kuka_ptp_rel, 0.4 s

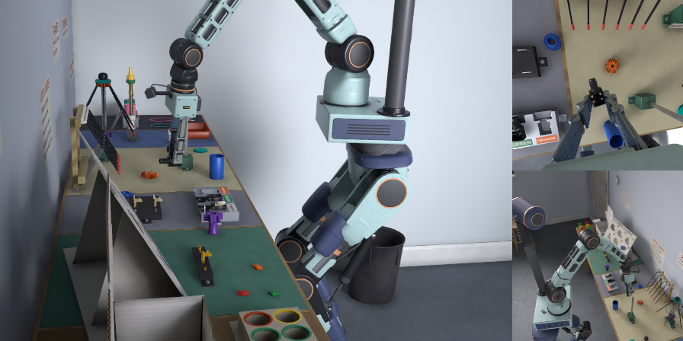R joints -24 38 -2 105 -15 36 14, 509 151 828, 11 -14 -98, 35 -92 17, 28. Torso joints 323. Base. Camera 365 1881 1322, -4 -95 -30, -100 3 4

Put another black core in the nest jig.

PTP_REL {A1 -13.17, A2 -1.86, A3 -2.27, A4 3.26, A5 1.33, A6 1.11, A7 17.17}
GRIP(17.6)
